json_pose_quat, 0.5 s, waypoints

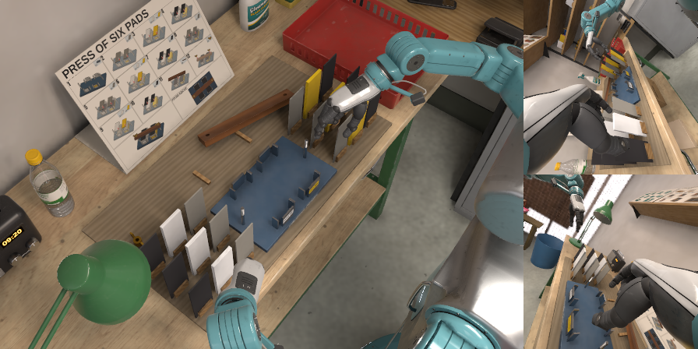R 471 -98 1116, 8 35 -93, 50 80 35, 39, tips 15 10 125, 15 84 126, 6 44 75. L 405 300 1113, 33 -2 -94, -35 93 -14, 39, tips 15 -10 124, 15 -84 126, 6 -43 74. Base. Camera 114 597 2107, 35 -43 -83, -79 -62 0
{"right": {"position": [0.471, -0.098, 1.116], "rotation": [0.009, -0.261, -0.948, -0.185], "gripper": 0.039, "thumb": [0.015, 0.010, 0.125], "index": [0.015, 0.084, 0.126], "middle": [0.006, 0.044, 0.075]}, "left": {"position": [0.405, 0.300, 1.113], "rotation": [0.163, -0.187, 0.968, -0.042], "gripper": 0.039, "thumb": [0.015, -0.010, 0.124], "index": [0.015, -0.084, 0.126], "middle": [0.006, -0.043, 0.074]}, "base": [0.000, 0.000, 0.000]}

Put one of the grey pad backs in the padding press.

{"right": {"position": [0.441, -0.122, 1.044], "rotation": [-0.236, -0.115, -0.939, -0.223], "middle": [0.007, 0.043, 0.074]}, "left": {"position": [0.438, 0.233, 1.030], "rotation": [0.391, -0.033, 0.915, -0.097], "thumb": [0.015, -0.010, 0.125], "middle": [0.006, -0.044, 0.074]}}
